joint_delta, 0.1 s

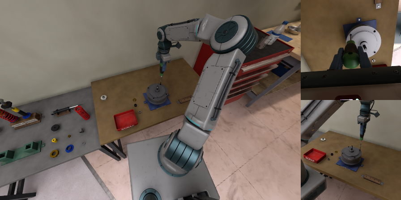R joints 46 42 57 94 -40 65 -74, 588 -82 270, 0 -3 -100, -100 -10 0, 31. Torso joints 596. Base. Head -12 55. Camera -7 134 796, 55 -12 -82, -22 -98 0

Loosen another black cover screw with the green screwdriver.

R540539571507445517227490 E500500
